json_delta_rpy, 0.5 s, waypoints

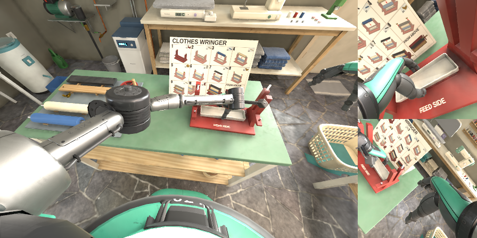R 465 -437 252, 0 1 -100, 93 36 0, 96, tips 15 -12 123, 21 106 124, 4 106 125, -13 107 122, -28 104 102. L 533 -165 43, 1 1 -100, -100 5 -1, 60, tips 15 -10 125, 24 -86 126, 6 -85 126, -10 -43 56, -22 -42 51. Base. Head 6 50. Camera 112 8 546, 57 7 -82, 11 -99 -1

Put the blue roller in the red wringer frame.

{"right": {"position": {"x": 0.0, "y": 0.2, "z": 0.1}, "thumb": {"thumb_x": 0.0, "thumb_y": 0.1, "thumb_z": 0.0}, "ring": {"ring_x": 0.0, "ring_y": -0.1, "ring_z": 0.0}}, "left": {"position": {"x": 0.0, "y": 1.2, "z": 29.4}, "grip": 0.72, "thumb": {"thumb_x": 0.0, "thumb_y": 6.2, "thumb_z": 0.0}, "index": {"index_x": 0.0, "index_y": -3.0, "index_z": 0.0}, "middle": {"middle_x": 0.0, "middle_y": -3.5, "middle_z": 0.0}, "ring": {"ring_x": 0.1, "ring_y": 2.5, "ring_z": 9.0}, "little": {"little_x": 0.3, "little_y": 2.1, "little_z": 7.3}}}
